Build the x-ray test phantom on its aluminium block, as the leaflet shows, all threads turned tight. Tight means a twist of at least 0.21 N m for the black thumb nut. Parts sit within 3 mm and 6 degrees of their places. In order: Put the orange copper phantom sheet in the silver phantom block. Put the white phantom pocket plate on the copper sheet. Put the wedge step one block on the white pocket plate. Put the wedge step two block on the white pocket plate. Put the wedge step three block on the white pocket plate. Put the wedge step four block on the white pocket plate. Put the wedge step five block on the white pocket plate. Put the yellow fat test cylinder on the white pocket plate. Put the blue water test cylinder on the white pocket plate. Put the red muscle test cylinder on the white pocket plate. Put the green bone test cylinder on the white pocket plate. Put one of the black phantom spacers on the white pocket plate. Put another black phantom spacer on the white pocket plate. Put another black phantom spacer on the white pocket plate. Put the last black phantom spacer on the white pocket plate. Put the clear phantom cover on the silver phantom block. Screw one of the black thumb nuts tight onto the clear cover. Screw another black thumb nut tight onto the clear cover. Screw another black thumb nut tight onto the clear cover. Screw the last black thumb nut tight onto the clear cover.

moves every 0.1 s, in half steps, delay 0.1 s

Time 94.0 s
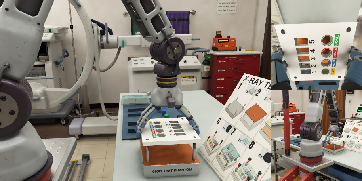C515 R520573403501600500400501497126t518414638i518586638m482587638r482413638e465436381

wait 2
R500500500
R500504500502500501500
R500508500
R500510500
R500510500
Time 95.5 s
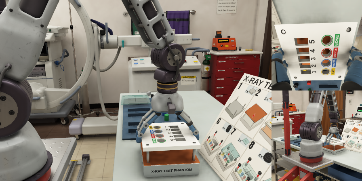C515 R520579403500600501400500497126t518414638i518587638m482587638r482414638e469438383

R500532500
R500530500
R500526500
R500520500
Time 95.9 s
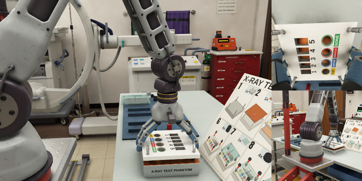C515 R520586403500600501400500497126t518414638i518587638m482587638r482414638e474441385

R500514500t500519508i500470511m500474510r500532511
R500508500t500506503i500490505m500491504r500510505
R500504500t500500499i500501500m500501500r500499500
Rt500500499
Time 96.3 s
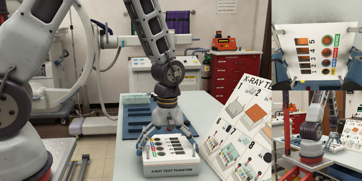C515 R520589403500600501400500497126t518413638i518588637m482588637r482412637e477443386

Rt500500499i500499500m500500499r500500499
Rt500499500i500499500m500499500
Rt500497498i500502498m500502498r500498498
Rt500496497i500504498m500504498r500496498
Ri500504498m500504498r500496498
Rt500497498
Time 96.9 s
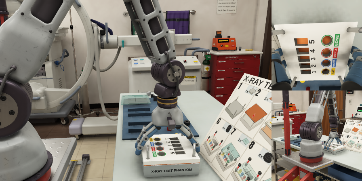C515 R520589403500600501400500497126t518410635i518591635m482591635r482409635e477443386

hold
R500494500t500498499
R500462500i500501499r500499499
R500430500m500501499
R500420500
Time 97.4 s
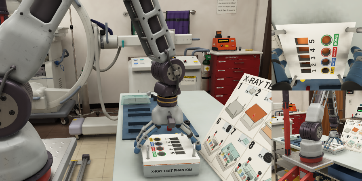C515 R520586403500600501400500497126t518406632i518594634m482594634r482407634e475442385

R500434500r500498499
R498452499
R500466500
R500476500
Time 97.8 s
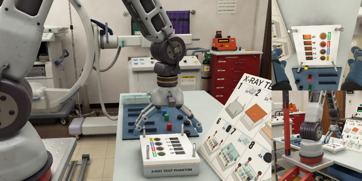C515 R520572403500600501400500497126t518406632i518595633m482594634r482406634e465436381

R500484500
R500492500
hold
hold
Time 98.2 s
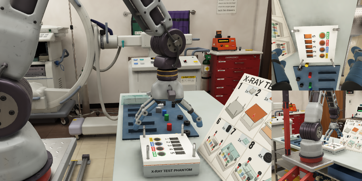C515 R520569403500600501400500497126t518406632i518595633m482594634r482406633e462434380

hold
Rt500501501i500499501m500500501r500501501
Rt500505505i500494504m500495504r500506504
Rt500513510i500487509m500487509r500513509
Rt500518512i500483511m500483511r500517511
Rt500515509i500485509m500485509r500515509
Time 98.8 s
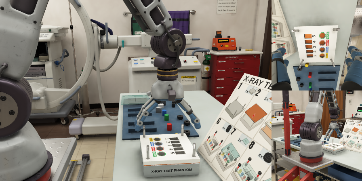C515 R520569403500600501400500497126t518415640i518587639m482586639r482414639e462434380

hold
Ri500495503
hold
Rr500501501
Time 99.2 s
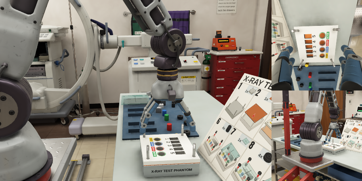C515 R520569403500600501400500497126t518427647i518574646m482574646r482425646e462434380

B500503500
B500511500
B500524501
B500536501
B500547501
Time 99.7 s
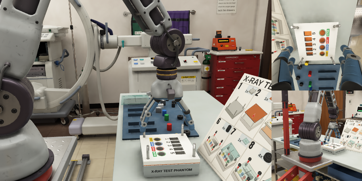C515 R520569408500600501400500497126t518427647i518574647m482574646r482426647e462434384

B500556501
B500563502
B501567502
B501569502
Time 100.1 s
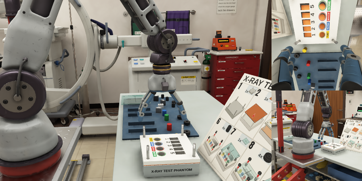C515 R519569430500600501400500497126t518427647i518574647m482574646r482426647e461434406

B501568501
B501565501
B501559501
B500552502
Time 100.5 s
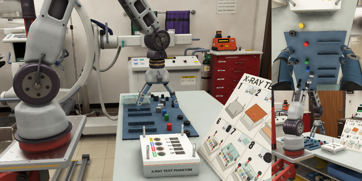C515 R518569459500600501400500497126t518427647i518574647m482574646r482426647e460434435

B500542502
B501531501
B501519500
hold
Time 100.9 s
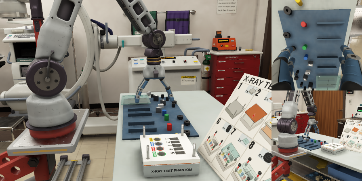C515 R517569478500600501400500496126t518427647i518574647m482574646r482426647e460434454

hold
hold
hold
hold
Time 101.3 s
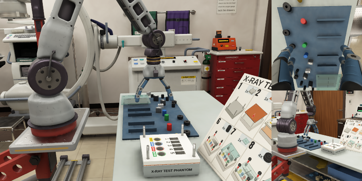C515 R517569480500600501400500496126t518427647i518574647m482574646r482426647e460434455

R506502509500520500500t500502500i500498500m500497500r500502500
R513506522502542501500t500506500i500494500m500494500r500506500
R519510534503566500500t500509500i500491500m500491500r500509500
R523510539503580500500t500510500i500490500m500490500r500510500
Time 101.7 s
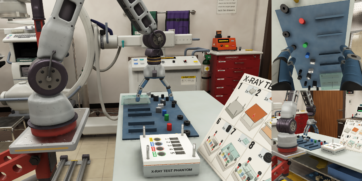C515 R519569482500600501400500510125t518429647i518571647m482571647r482429647e461435456

R525510543504588498500t500509500i500490500m500490500r500510500
R525512541504592498500t500507500i500490500m500490500r500510500
R523512539504592498500t500505500i500490500m500489500r500510500
R521512538502592497500t500505500i500490500m500489500r500510500
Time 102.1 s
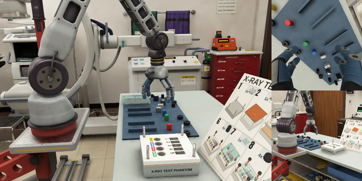C515 R524571490502600503424500565100t518442647i518558647m482558647r482442647e465438461

R518512536502592497500t500506500i500490500m500489500r500510500
R517510537502592497500t500507500i500490500m500489500r500511500
R515512536501592498500t500508500i500489500m500488500r500511500
R513510537500592497500t500508500i500489500m500488500r500511500
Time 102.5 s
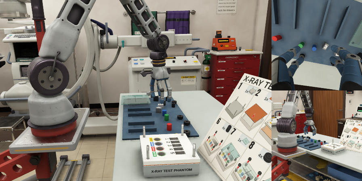C515 R528574498506600501478500598081t518449647i518546647m482545647r482454647e468441466

R509512534500592497500t500508500i500489500m500488500r500511500
R508510536501592496500t500508500i500489500m500489500r500511500
R507512538500594497500t500509500i500495500m500495500r500505500
R506512539500592497500t500510500i500494500m500496500r500506500
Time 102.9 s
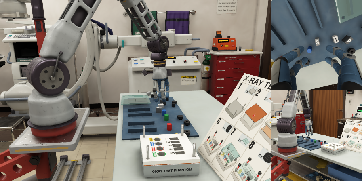C515 R530576505507600496542500591058t518459647i518533647m482531647r482467647e471444472

R505512541497592498500t500510500
R503510540497590498500t500505500
R501512538498584499500i500498499r500502499
R501514536498574499500t500504499i500493498m500494499r500507498
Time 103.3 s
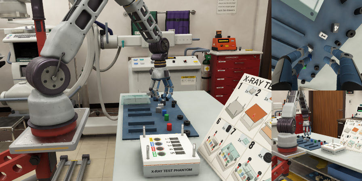C515 R531578513505599490588500547041t518470647i518527647m482527647r482473647e474449479

R500516530498558499500t500503500i500499500m500499500r500500499
R500514520498540499500i500501500m500501500r500499500
R500510510500520500500r500497501
hold
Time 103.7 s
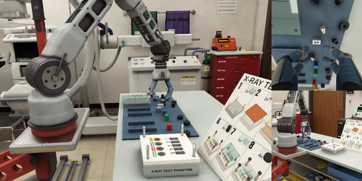C515 R531581519501599488600500506035t518473647i518525646m482525647r482475646e477454484

R500502500
R500500500500500500500
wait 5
R500500497
hold
hold
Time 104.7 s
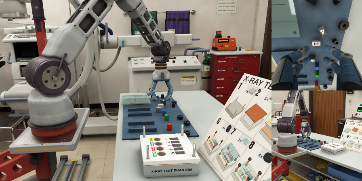C515 R531582519500599488600500503037t518473647i518526646m482526647r482474647e477454484

hold
R500516500
R502532501500502500500
R502538501
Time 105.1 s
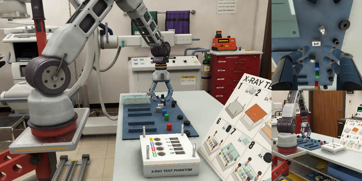C515 R531584519500599488600500503037t518473647i518526646m482526647r482474647e478454485

R499530502
R499522502
R500516500t500503500i500499500m500498500r500502500
R501510498t500506500i500495500m500495500r500505500
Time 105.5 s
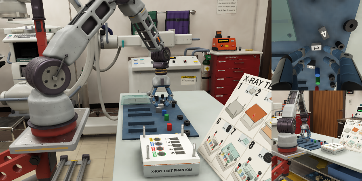C515 R531590519500599488600500502037t518474647i518526646m482526647r482474647e480458487

R500506500t500509500i500492500m500491500r500509500
Rt500510500i500490500m500489500r500511500
Rt500506500i500490500m500493500r500505500
Rt500500499i500501500m500495500r500505500
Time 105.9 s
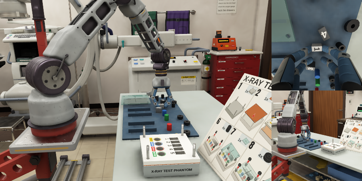C515 R531591519500599488600500502024t518481648i518521647m482519647r482481647e481459487

Rt500506498i500495498m500497499r500503499
R500498497t500511496i500489495m500492496r500509496
R499476494t500515495i500482494m500487494r500514494
R500452483i500480492m500487494r500513494
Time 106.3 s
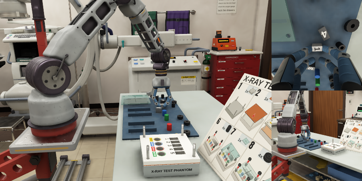C515 R531590519500599488600500502023t518482647i518521647m482510644r482490644e481458487

R499442447503500500500t500514495m500492497
R499450404504502501500
R498462372504502501500i500480493
R498474359504500501500
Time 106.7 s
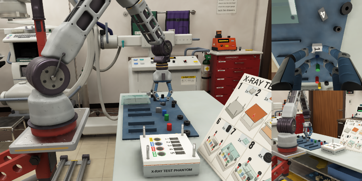C515 R531580505500599490600500502022t518483647i518521647m482506643r482494643e476450478

R496480355503500500500
R496480355503502500500
R496480355503502500500
R497480353504502501500
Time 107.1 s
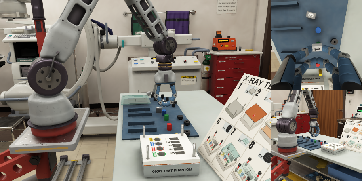C515 R530575476500600493600500501022t518483647i518521647m482506643r482494643e472442461

R496482355
R497480356503500500500
R497480356503500500500
R498480354503502500500
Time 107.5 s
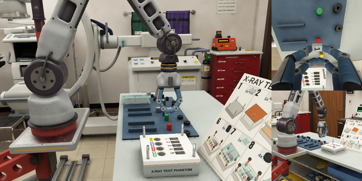C515 R529571446500600497600500501022t518483647i518521647m482506643r482494643e468437445

R496486355503502500500
R496490360503502500500
R497510386502500501500
R500530420
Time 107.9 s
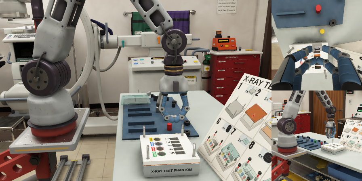C515 R528569417500600500600500499022t518483647i518521647m482506643r482494643e465436432

R500544460500500500500
R500546487
R500534500
R502516501
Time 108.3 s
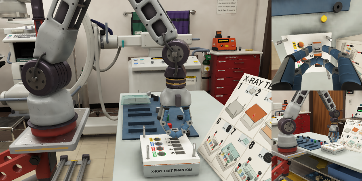C515 R527577410500600501600500499022t518483647i518521647m482506643r482494643e471439425

hold
hold
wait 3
R500500500500498503500
R500500503500498507500
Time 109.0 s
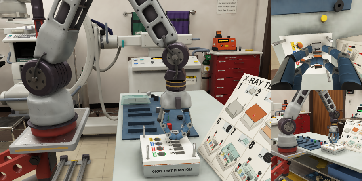C515 R527578410500600500600500499022t518483647i518521647m482506643r482494643e472440425

R502502501498498509500
R501506498
R500510497
R500512497
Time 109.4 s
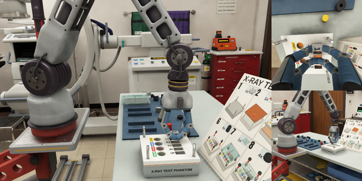C515 R527579410496600500600504501022t518483647i518521647m482506643r482494643e474441425

R500512500
R500510503
R499506504
hold
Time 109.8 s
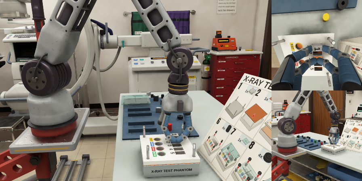C515 R527581410496600500600504501022t518483647i518521647m482506643r482494643e476442425

hold
hold
R500502500t500508497i500488496m500496498r500504498
Rt500501500i500498500m500499500r500501500
Rt500499500i500501500m500501500r500499500
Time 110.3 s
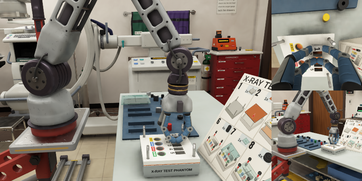C515 R527581410496600500600504501023t518482647i518521647m482506643r482494643e476442425

hold
Rt500500499i500502500m500501500r500499500
Rm500501500r500499500
Rt500497499i500505500m500504500r500496500
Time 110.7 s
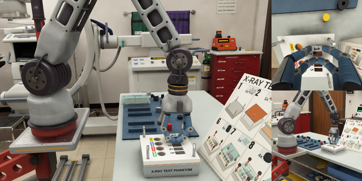C515 R527582410496600500600504501026t518480648i518522647m482507643r482492643e476442425

Rt500493499i500509500m500513502r500488502
Rt500493500i500512501m500515503r500485503
Rt500496500i500511500m500513502r500487502
R500482500i500509500m500508501r500492501
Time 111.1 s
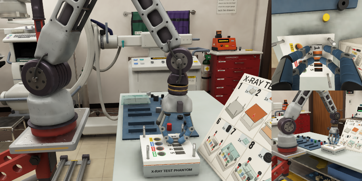C515 R527582410496600500600504501038t518474647i518528646m482518645r482483645e476442425

R500454500r500495501
R500432510500498500500t500501500i500499500m500502501
R499430524499496502500i500494501
R500448557497492500500i500493500
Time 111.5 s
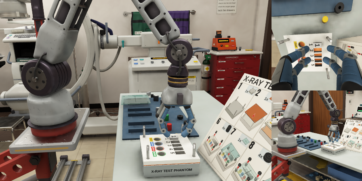C515 R527574411496600500600504501046t518473647i518536646m482525646r482474646e470439427

R499474596496486499500i500494500
R496496626493482500500i500496500
R493504637491480498500i500497500
R494510640492480497500
